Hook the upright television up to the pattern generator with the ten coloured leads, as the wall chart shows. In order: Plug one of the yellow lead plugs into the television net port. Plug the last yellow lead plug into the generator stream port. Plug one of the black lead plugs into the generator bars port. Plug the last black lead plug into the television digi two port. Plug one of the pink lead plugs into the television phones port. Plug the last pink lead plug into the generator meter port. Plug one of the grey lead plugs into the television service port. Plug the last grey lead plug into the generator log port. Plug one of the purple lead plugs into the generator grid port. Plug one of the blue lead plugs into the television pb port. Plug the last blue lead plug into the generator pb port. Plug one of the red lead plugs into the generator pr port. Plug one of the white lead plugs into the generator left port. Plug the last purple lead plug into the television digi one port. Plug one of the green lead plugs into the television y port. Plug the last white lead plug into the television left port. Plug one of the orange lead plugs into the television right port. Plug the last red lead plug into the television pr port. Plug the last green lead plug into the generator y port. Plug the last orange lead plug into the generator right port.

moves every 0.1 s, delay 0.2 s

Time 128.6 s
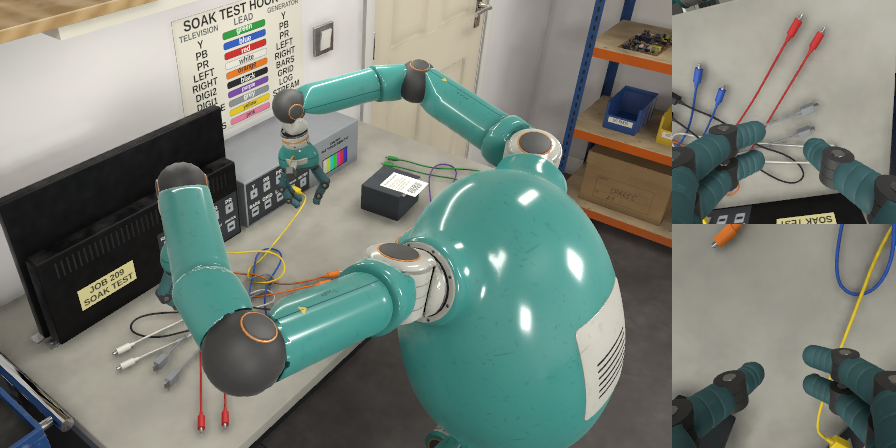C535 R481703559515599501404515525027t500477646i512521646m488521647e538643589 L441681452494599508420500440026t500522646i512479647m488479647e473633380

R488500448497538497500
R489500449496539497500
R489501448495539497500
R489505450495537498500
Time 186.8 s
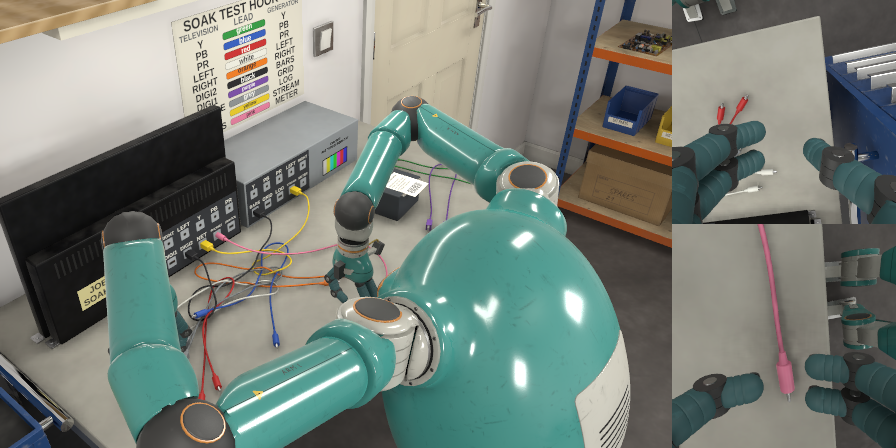C535 R507727499503600498574497433023t500480629i512520631m488520631e538653567 L431681421494599508420500440026t500522646i512479647m488479647e463633349

R497513496495495495500t500505498i500496498m500496498
R499514498t500507497i500495498m500495498
R500513500t500499501i500499501m500499501
R500511501t500498501i500499501m500499501
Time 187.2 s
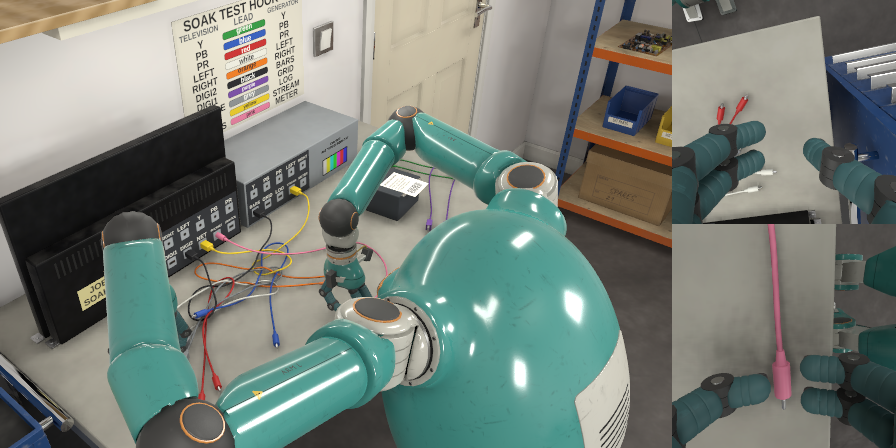C535 R506732498510599492578487439014t500485627i512516629m488516629e537659566 L431681421494599508420500440026t500522646i512479647m488479647e463633349

R499507500t500496503i500501502m500502502
Rm500501501
Rt500497502
Rt500502502i500496500m500496500
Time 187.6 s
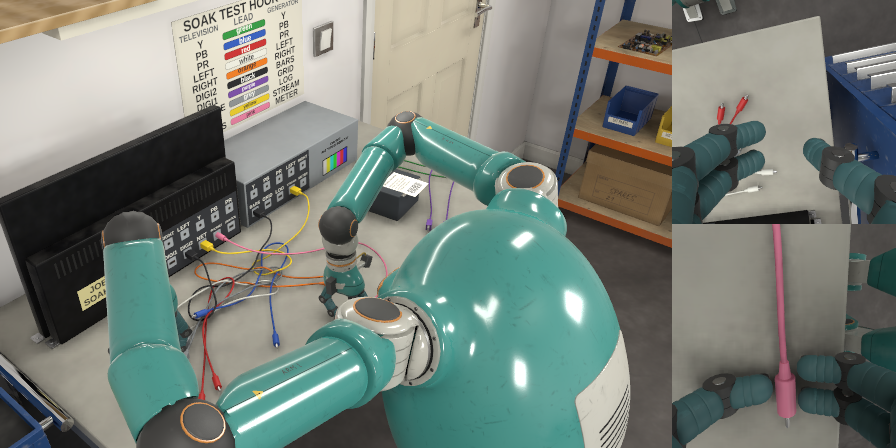C535 R505735498510599492578487439015t500484628i512516631m488517631e536661566 L431681421494599508420500440026t500522646i512479647m488479647e463633349

Rt500503502i500495500m500495500
R500502500i500495500m500495500
Rt500503501i500495500m500495500
Rt500497501i500495500m500500499
Rt500499500i500499499m500498499
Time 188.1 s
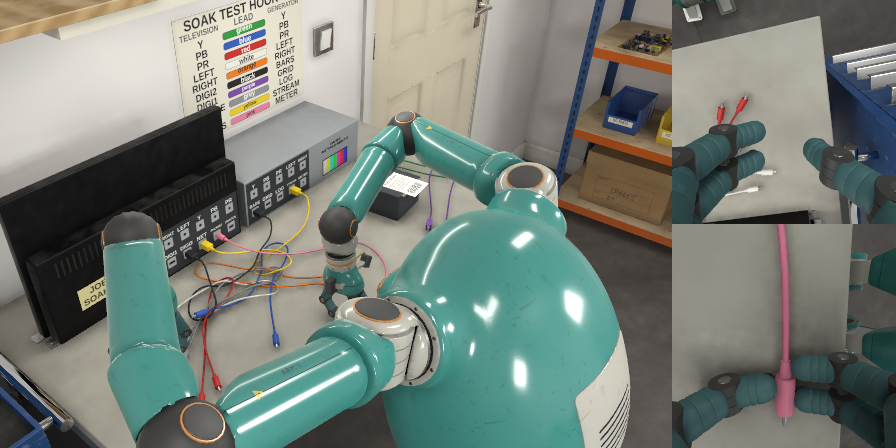C535 R505735498510599492578487439008t500487628i512512631m488513631e536660566 L431681421494599508420500440026t500522646i512479647m488479647e463633349

Rt500502499i500498498m500496498
Rt500505498i500496497m500494497
Rt500506498m500494497
Ri500494497m500493497
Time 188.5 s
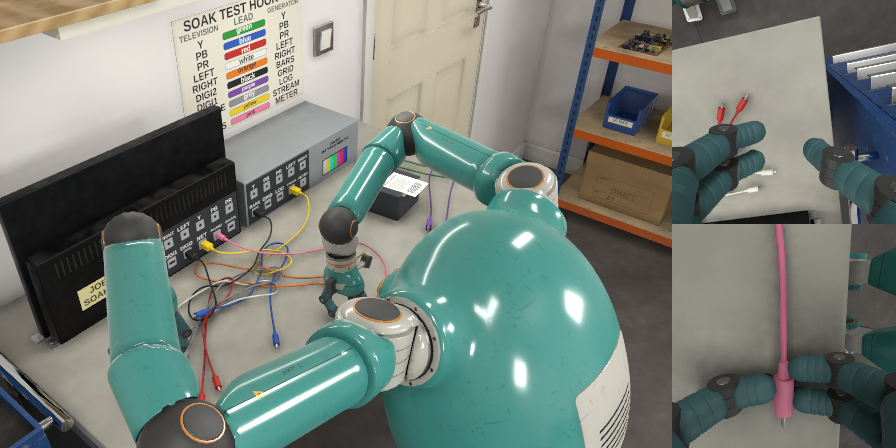C535 R505735498510599492578487439007t500487628i512510630m488512630e536661566 L431681421494599508420500440026t500522646i512479647m488479647e463633349

hold
Rt500506498
hold
R501500500t500507497i500493497m500492497
R501491500t500510495i500491495m500490495
R501480500t500511494i500490495m500489494
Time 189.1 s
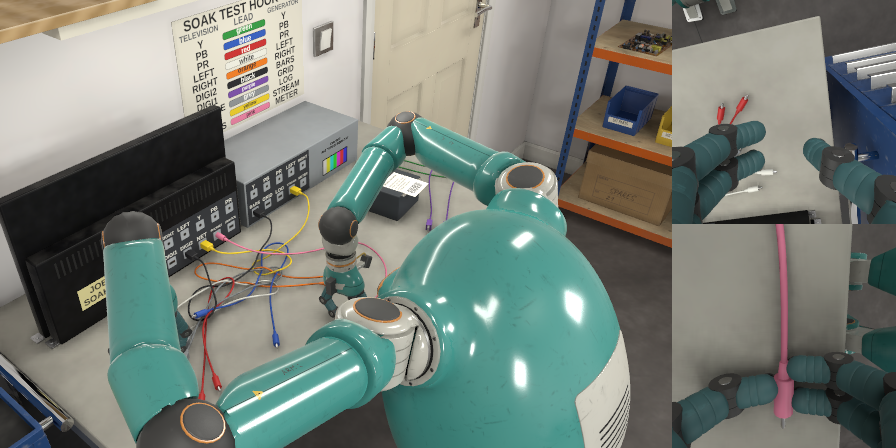C535 R505735498510599492578487439006t500488628i512510630m488511630e536661566 L431681421494599508420500440026t500522646i512479647m488479647e463633349

R500468500e501477500
R500462500t500511494m500489494e502473500
R500458499e503473499
R500460500e504475498
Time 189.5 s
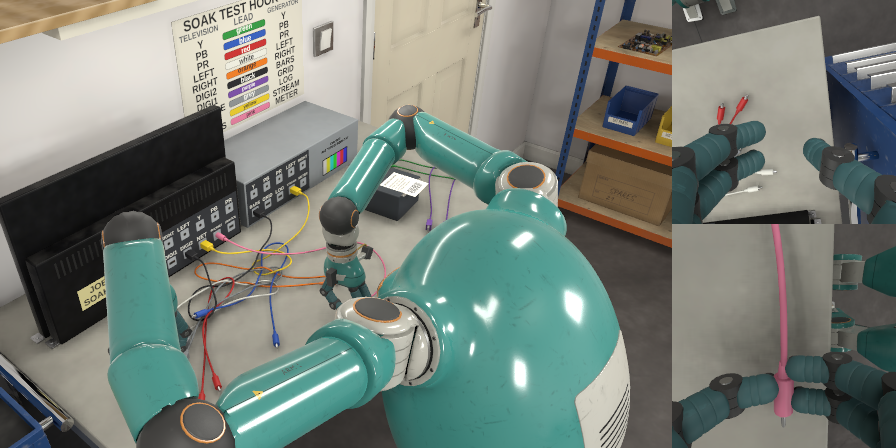C535 R506725498510599492578487439005t500488628i512509630m488511631e537652567 L431681421494599508420500440026t500522646i512479647m488479647e463634349

R500465500
R500472500
R500485500
R500495500
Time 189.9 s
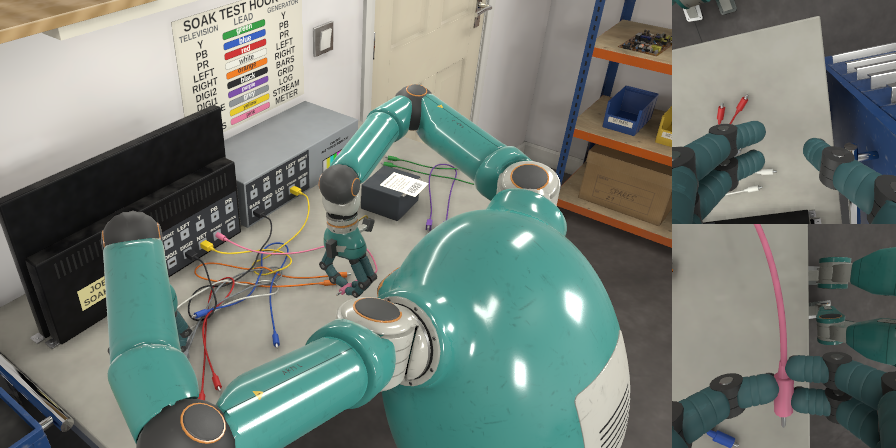C535 R506709498510599492578487439005t500488628i512509630m488511631e539643566 L431681421494599508420500440026t500522646i512479647m488479647e463633349

hold
R500500500
B501500500
B509496500
B522489500
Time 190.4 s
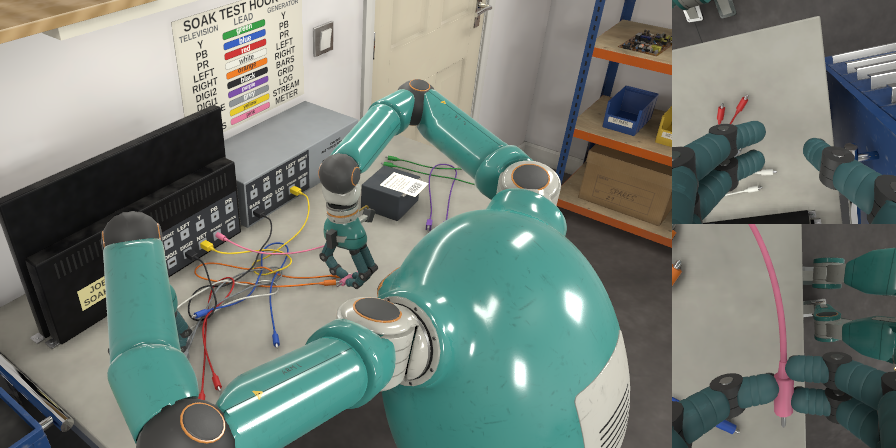C535 R506707498510599492578487439005t500488628i512509630m488511631e539643566 L431681421494599508420500440026t500522646i512479647m488479647e463633349

B535483499
B541480499
B539481499
B528487500
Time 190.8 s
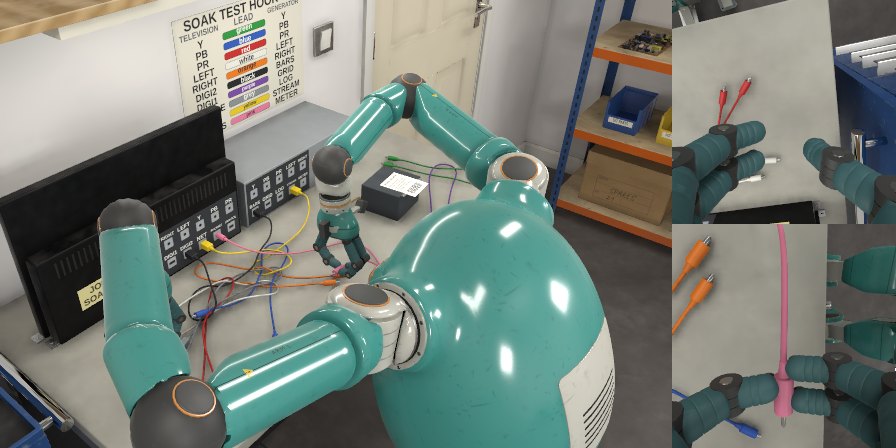C535 R500707511510599492578487438005t500488628i512509630m488511631e533643579 L425681435494599508420500440026t500522646i512479647m488479647e457633362

B512495500
hold
hold
hold
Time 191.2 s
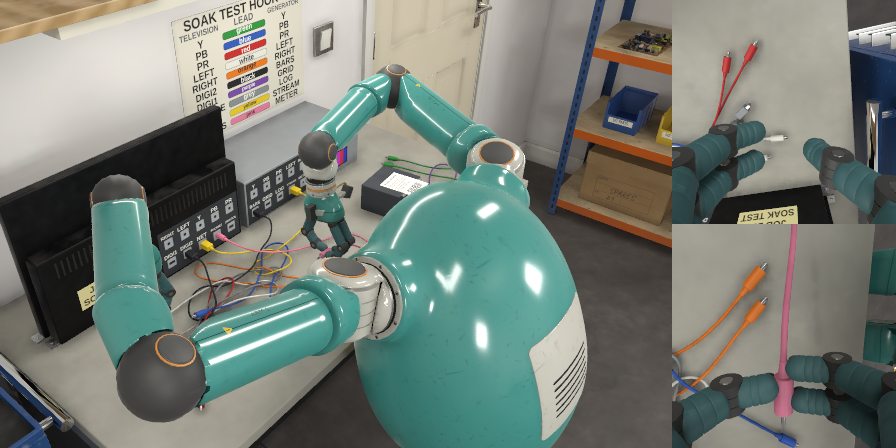C535 R496707518510599492578487438005t500488628i512509630m488511631e530643587 L421681442494600508420500440026t500522646i512479647m488479647e453633370

hold
hold
hold
hold
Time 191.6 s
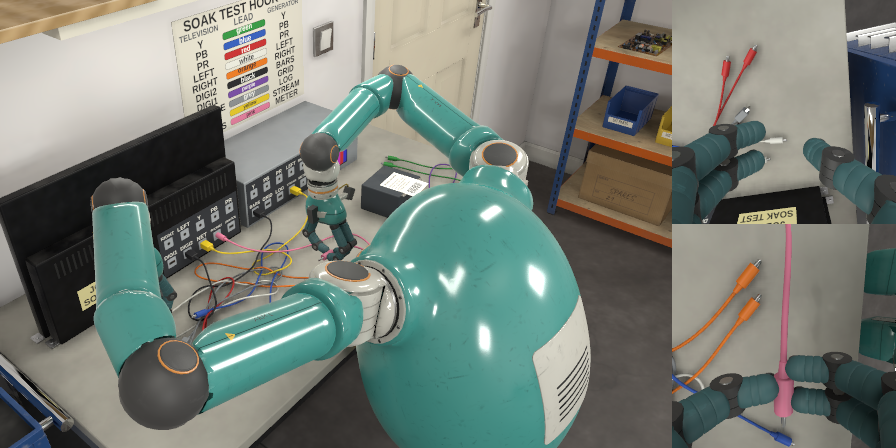C535 R496707518510599492578487438005t500488628i512509630m488511631e530643586 L421681442494599508420500440026t500522646i512479647m488479647e454633369

R500500510500503500500
R500500522500508500500
R501500532500513500500
R501500539500518499500
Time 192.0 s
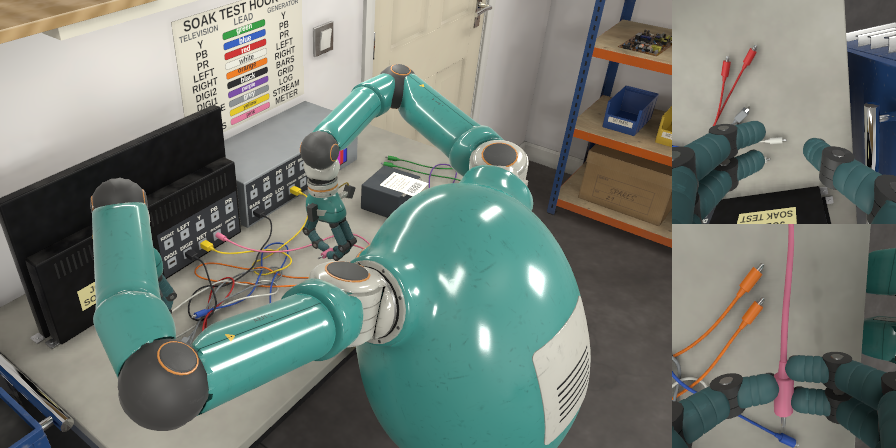C535 R496707522510599491574487434005t500488628i512509630m488511631e534643589 L421681442494599508420500440026t500522646i512479647m488479647e454633369

R500500548500522499500
R500500555500525499500
R500500560500528500500e545497514
R501500561500529500500e541497510
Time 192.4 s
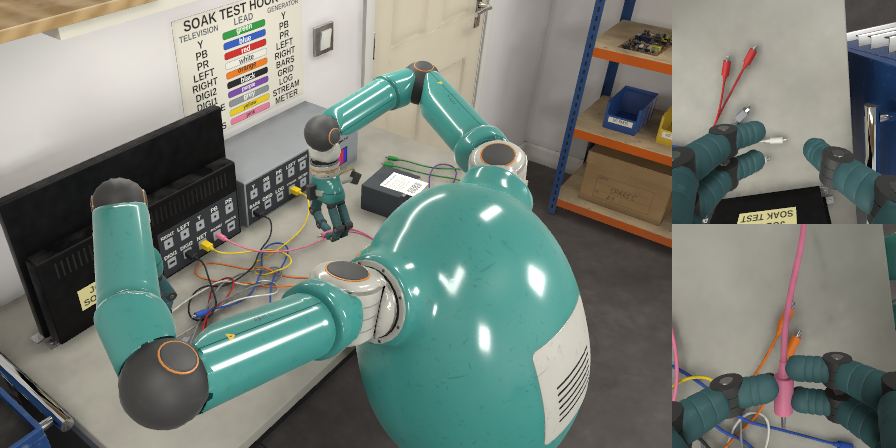C535 R496707542508599488550486415005t500488628i512509630m488511631e550644596 L421681442494599508420500440026t500522646i512479647m488479647e454633369

R500500563500529499500e536499507
R501500562500529499500e531501505
R500499563500529500500e526500503
R501501562500529500500e520501502
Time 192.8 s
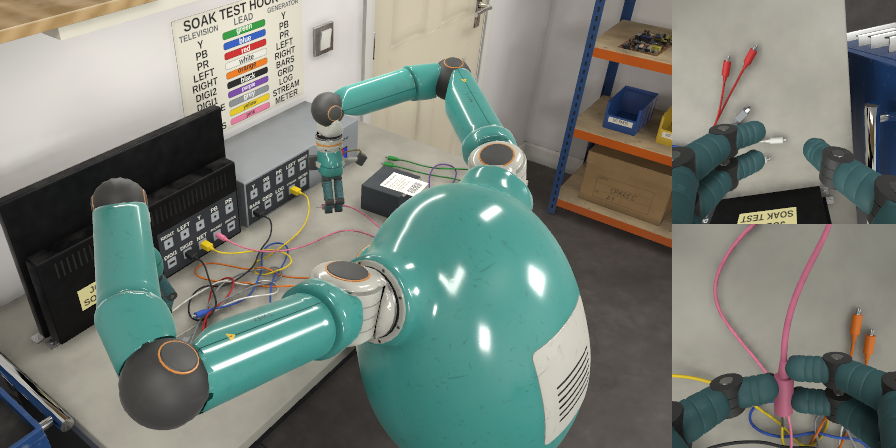C535 R496706568502599486510485402005t500488628i512509630m488511631e566643600 L421681442494599508420500440026t500522646i512479647m488479647e454633369

R499502562500529500500e513501501
R498507560500529499500
R495515553500527500500
R491524545500524500500
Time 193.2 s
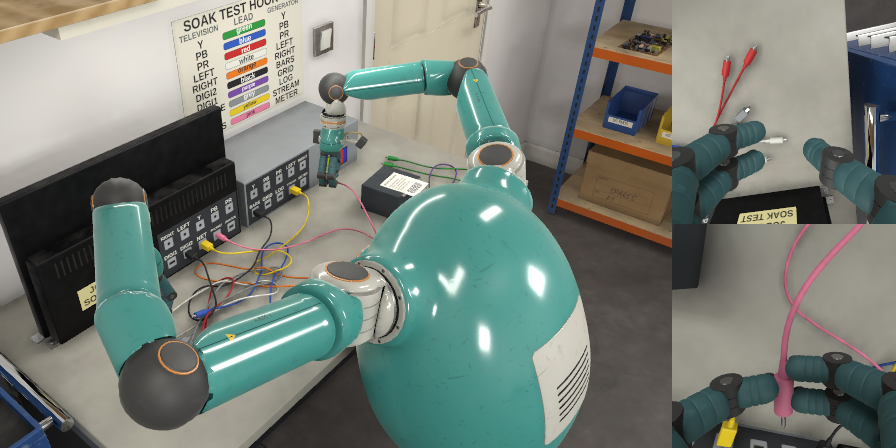C535 R495708594497599485467484407005t500488628i512509630m488511631e572644600 L422681442494599508420500440026t500522646i512479647m488479647e454634369

R489531532500515500500
R488532521500507500500
R489529513
R491524508501501500500
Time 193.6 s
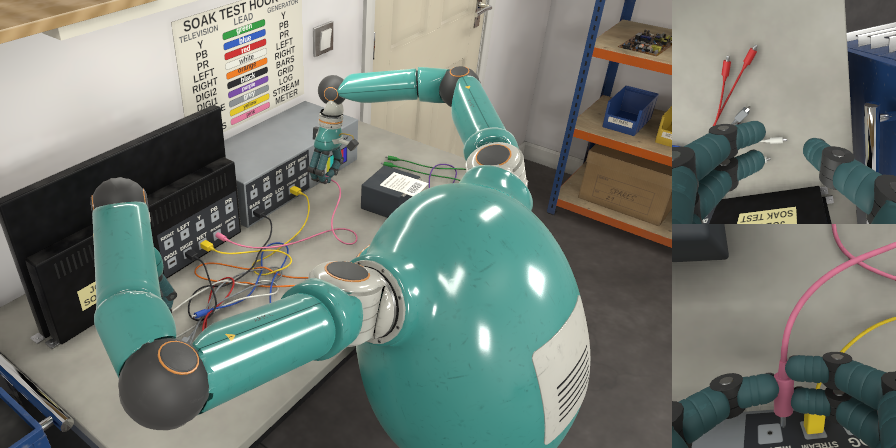C535 R490720609493599485445484418005t500488628i512509630m488511631e567651601 L421681442494599508420500440026t500522646i512479647m488479647e454634369

R495514504
hold
hold
hold
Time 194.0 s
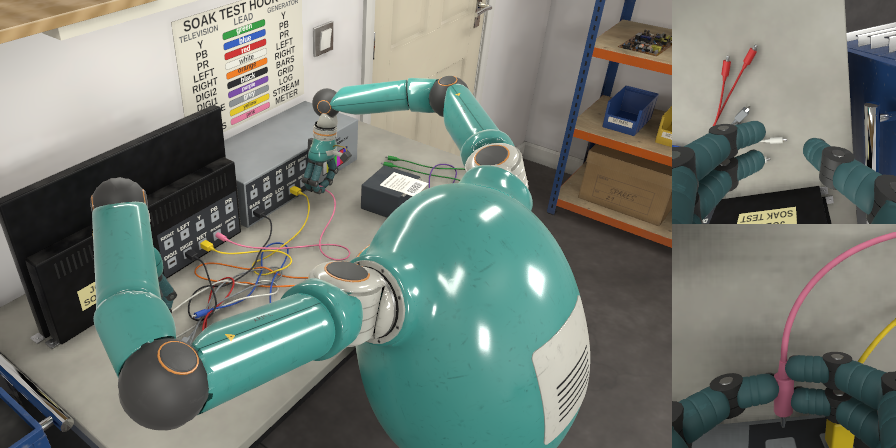C535 R488727612493599486445484418005t500488628i512509630m488511631e563655601 L421681442494599508420500440026t500522646i512479647m488479647e454634369

hold
R496501503500500501500e497497499
R493501506501501502500
R491501507
R491502506501501501500
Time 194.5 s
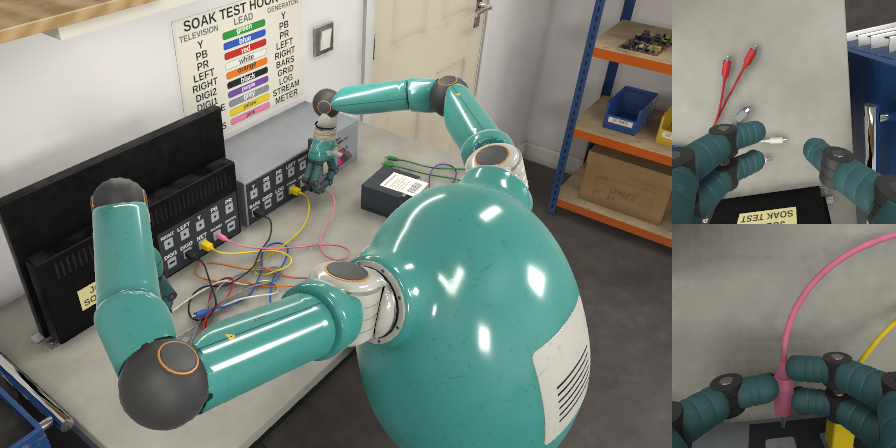C535 R487727612492599486444484418005t500488628i512509630m488511631e562654601 L421681442494599508420500440026t500522646i512479647m488479647e454633369

R493502505
R495500504
R496500503
R496500503
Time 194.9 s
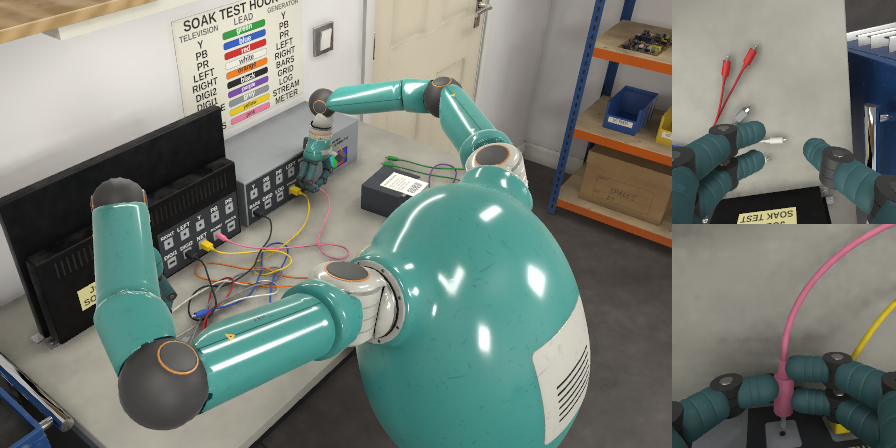C535 R483727615491599487444484419005t500488628i512509630m488511631e559655600 L421681442494599508420500440026t500522646i512479647m488479647e454633369

R497501503
R497501502
R496500502
R495500503
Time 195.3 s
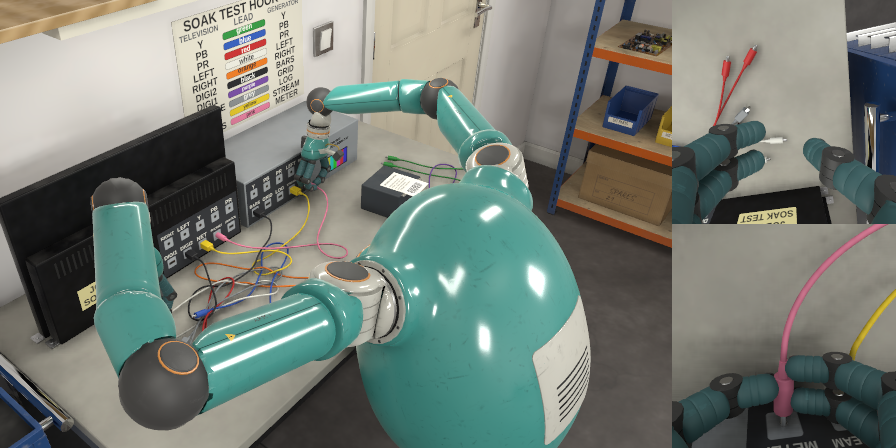C535 R482727616491599487444484419005t500488628i512509630m488511631e558656600 L422681442494599508420500440026t500522646i512479647m488479647e454633369

hold
hold
hold
R496500502t500513492i500489494m500488493
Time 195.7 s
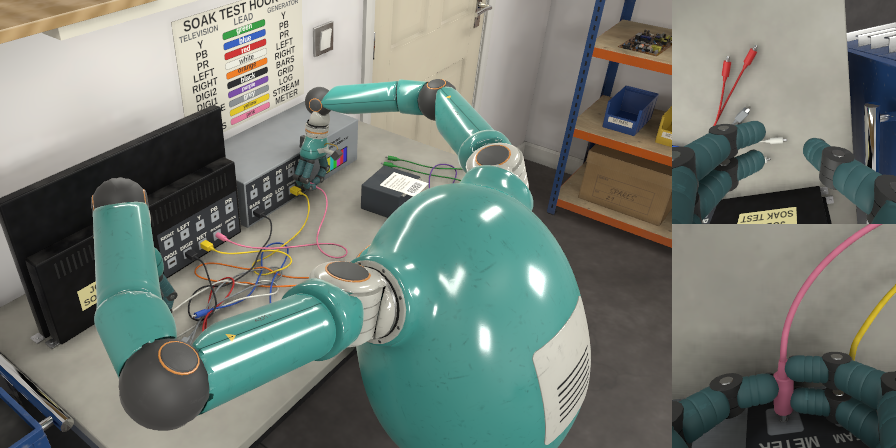C535 R482727617491599487444484419005t500488628i512509630m488511631e557656600 L422681442494599508420500440026t500522646i512479647m488479647e454633369

R495500503
R494500504
R493500505
R492500505
R491500506
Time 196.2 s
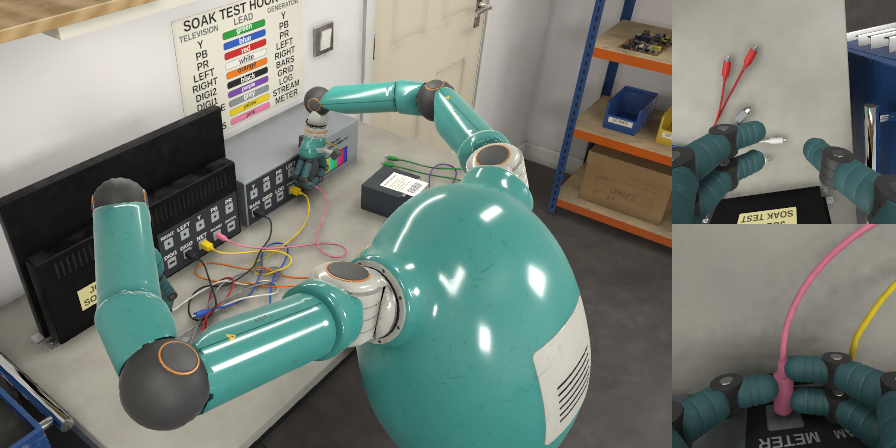C535 R481727617491599487444484419004t500488628i512509630m488511631e555657599 L422681441494599508420500440026t500522646i512479647m488479647e454633369

R491500507
R491500507
R491500507
hold
hold
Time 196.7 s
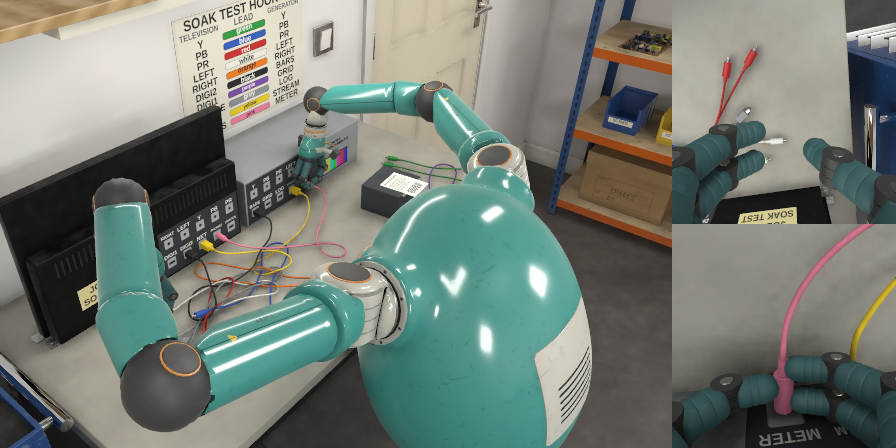C535 R480727618491599487444484419004t500488629i512509630m488511631e554657599 L422681441494599508420500440026t500522646i512479647m488479647e454633369

R490500507501502501500
R489500508502503502500
R490500507
R491500507498501498500
R491500507497501496500
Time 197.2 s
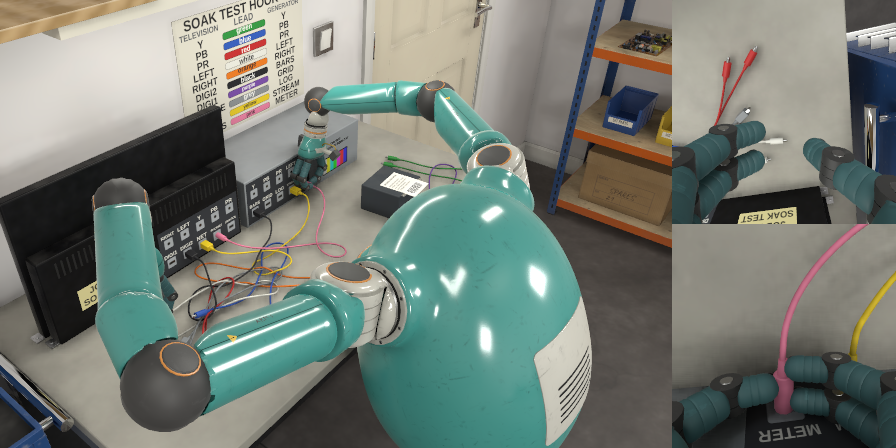C535 R479727618488599489443484420004t500488629i512509630m488510631e556657600 L422681441494599508420500440026t500522646i512479647m488479647e454633369

R491499507497500496500
hold
R491499507497500496500
R491499507498502496500
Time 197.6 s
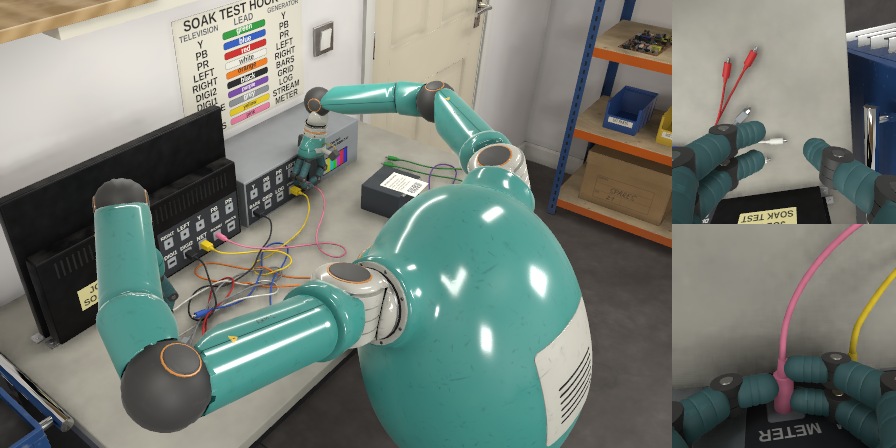C535 R479727618488599488442484420004t500488629i512508630m488510631e555657599 L422681441494599508420500440026t500522646i512479647m488479647e454633369

R491500506498503498500
R491500507498499497500
R492500507498495497500
R492500507498497497500
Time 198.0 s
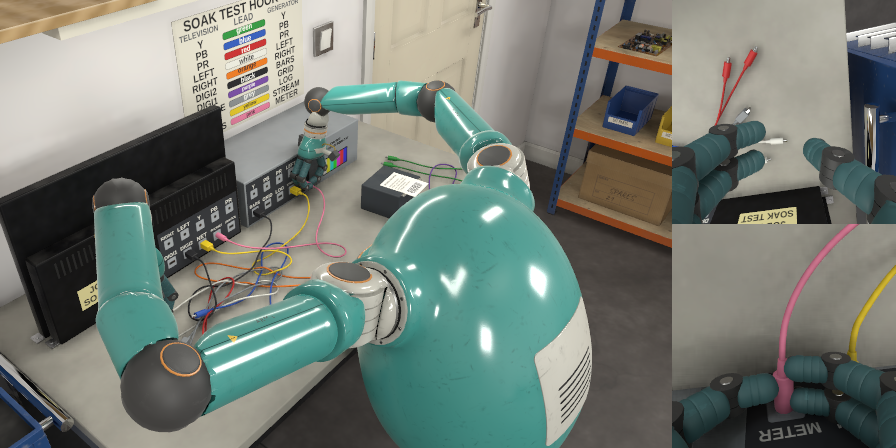C535 R479727618488599489441484421004t500488629i512508630m488510631e555657600 L422681441494599508420500440026t500522646i512479647m488479647e454633369

R491500507498501497500
hold
hold
R496500503
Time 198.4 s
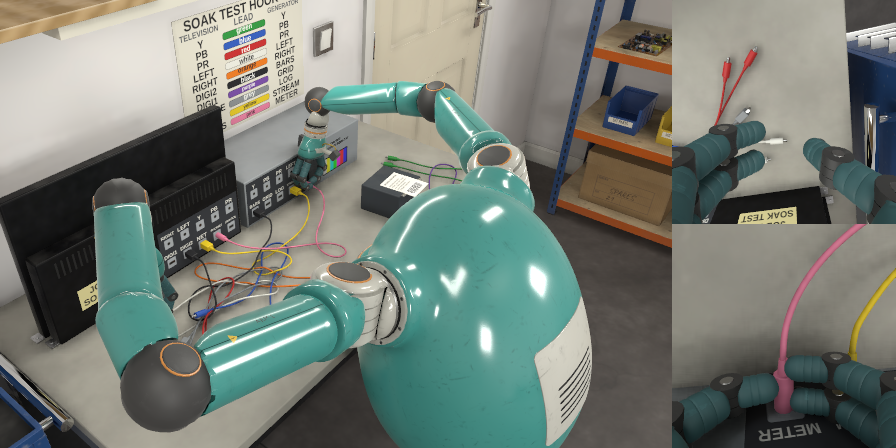C535 R479727618488599489442484420004t500488629i512509630m488511631e555657600 L422681441494599508420500440026t500522646i512479647m488479647e454633369

R499500500t500513492
R500500500t500509494i500493495m500492495
Rt500501498i500501498m500499498
R499500500t500496501i500506500m500504500
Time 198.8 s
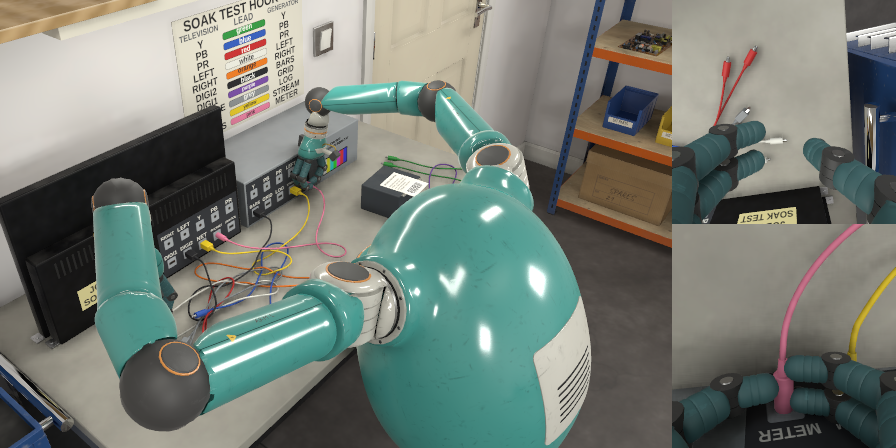C535 R480727618488599489442484420004t500488629i512508630m488511631e556657600 L421681442494599508420500440026t500522646i512479647m488479647e454633369

Rt500495501i500507501m500505500
Rt500496501i500507501m500505500
Ri500503500
Ri500501500m500504500
